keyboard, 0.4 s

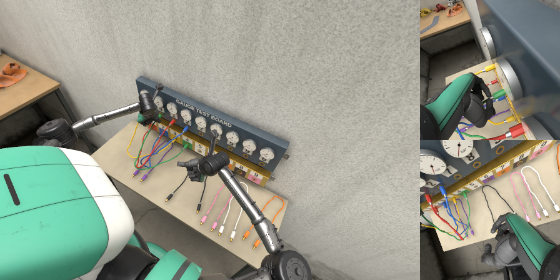R -47 700 434, -86 47 22, 51 81 29, 16, tips 17 25 106, 17 68 107, 6 43 74, -10 40 66, -22 39 59. L -194 752 712, 41 89 18, 83 -29 -47, 0, tips 16 -38 106, 19 -56 108, 7 -44 70, -10 -41 62, -21 -40 56. Base. Camera 967, 7 77 63, 100 -8 0

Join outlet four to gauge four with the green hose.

L> d6 r2 w7 thumb 0 -3 -2 index 1 3 -2
